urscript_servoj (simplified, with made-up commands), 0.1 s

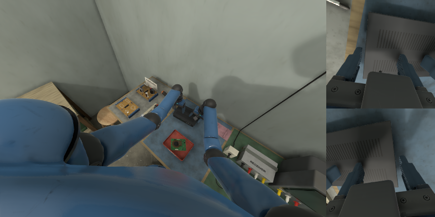R joints -9 24 75 11 -93 27, 590 -91 851, 6 20 -98, -28 -94 -21, 72. L joints -13 39 50 12 -89 -4, 629 47 851, -5 -20 -98, -27 -94 20, 72. Torso joints 708. Base. Camera 98 22 1622, 54 17 -83, 30 -95 0
right: servoj([-0.1619, 0.4247, 1.3022, 0.1845, -1.6311, 0.4677])
right: rq_move(59)
left: servoj([-0.2193, 0.6819, 0.8689, 0.2062, -1.5595, -0.0673])
left: rq_move(60)
set_torso([0.708])
set_base([0.000, 0.000, 0.0000])

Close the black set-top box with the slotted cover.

right: servoj([-0.1616, 0.4251, 1.2818, 0.1843, -1.6119, 0.4638])
left: servoj([-0.2193, 0.6883, 0.8352, 0.2062, -1.5334, -0.0728])
set_base([0.000, 0.000, -0.0003])
